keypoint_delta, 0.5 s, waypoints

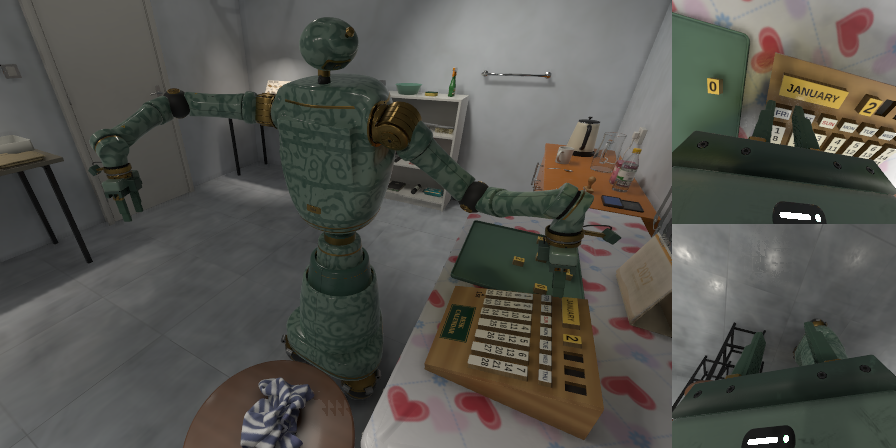R -631 444 890, 0 100 0, -1 0 100, 55. L 516 495 588, 16 98 -10, -49 -1 -87, 25. Base. Camera 1369, 0 48 88, 100 1 0

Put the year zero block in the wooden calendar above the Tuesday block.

R500500500500501500499501500 L570540597460505506471505538 B500500500
